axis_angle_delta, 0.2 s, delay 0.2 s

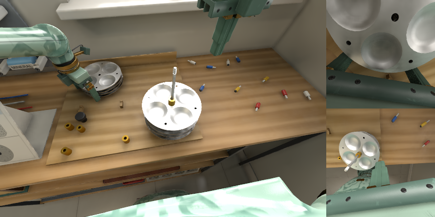R 420 -170 273, 0 1 -100, 17 -99 -1, 0. L 577 232 28, 0 1 -100, -70 -72 -1, 108. Base. Camera 179 -11 439, 54 -9 -84, -17 -99 0

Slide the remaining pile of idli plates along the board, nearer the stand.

right position: 4.6 0.3 -0.5; rotation: -0.03 0.28 -0.96 0.5; gripper: 0.0
left position: 1.6 -6.5 0.0; rotation: -0.03 -0.01 -1.00 14.3; gripper: 10.8
base: 0.0 0.0 0.0
